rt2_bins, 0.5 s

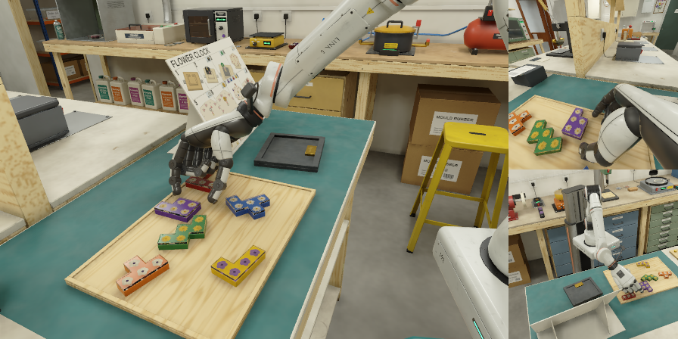R 686 -126 36, 15 56 -82, 96 -27 0, 43, tips 22 22 176, 21 111 178, 9 62 105, -14 57 94, -31 56 85. Camera 468 472 424, 13 -87 -48, -99 -13 -3

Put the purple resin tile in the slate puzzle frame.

0 135 148 125 127 128 125 174 128 128 128 128 128 128 128 128 128 128 128 128 128 128 128
